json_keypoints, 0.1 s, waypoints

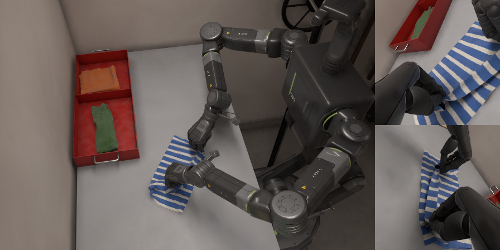R 419 -34 41, 3 2 -100, 82 58 4, 0, tips 14 42 123, 22 49 125, 3 47 126, -13 47 122, -28 49 109. L 535 90 41, 3 -3 -100, -65 76 -5, 0, tips 13 -47 122, 22 -50 126, 2 -49 127, -13 -47 121, -28 -49 109. Base. Camera 647 752 1234, -13 -60 -79, -98 21 0
{"right": {"points": [416.0, -36.3, 160.6, 411.2, -39.5, 40.3, 427.5, -28.0, 41.0], "thumb": [14.0, 41.8, 123.5], "index": [21.5, 48.8, 125.1], "middle": [3.1, 47.3, 125.7], "ring": [-12.7, 46.6, 121.8], "little": [-27.6, 48.8, 109.3]}, "left": {"points": [531.4, 94.1, 160.5, 528.6, 97.6, 40.1, 541.6, 82.5, 41.1], "thumb": [12.9, -46.7, 121.6], "index": [21.9, -50.4, 125.7], "middle": [2.4, -49.3, 126.7], "ring": [-12.7, -46.6, 121.2], "little": [-27.9, -48.7, 109.1]}, "base": [0.0, 0.0, 0.000]}

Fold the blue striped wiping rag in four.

{"right": {"points": [414.5, -35.4, 146.7, 409.6, -38.7, 26.4, 425.8, -27.0, 27.1], "thumb": [20.6, 79.4, 100.7], "index": [18.2, 26.9, 113.5], "middle": [5.7, 35.1, 118.2], "ring": [-12.7, 47.3, 121.8], "little": [-27.5, 49.6, 109.3]}, "left": {"points": [530.4, 94.6, 146.3, 527.3, 98.5, 26.0, 540.8, 82.8, 26.9], "thumb": [21.2, -78.7, 100.9], "index": [18.0, -25.4, 113.5], "middle": [5.6, -35.8, 118.9], "ring": [-12.7, -47.3, 121.6], "little": [-27.6, -49.5, 109.1]}, "base": [0.1, 0.0, 0.000]}
